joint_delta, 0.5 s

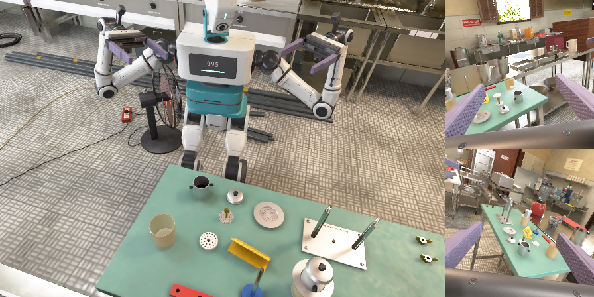R joints 41 50 26 137 -78 79 2, 366 -188 292, 62 78 -10, 78 -60 18, 128. L joints 38 54 49 127 -70 95 12, 330 308 317, 74 -66 -9, -66 -75 3, 120. Torso joints 194. Base. Camera 1181 152 699, -72 -6 -69, -13 99 5

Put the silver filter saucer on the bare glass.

R764571147482378497681480 L614663197547538307561449
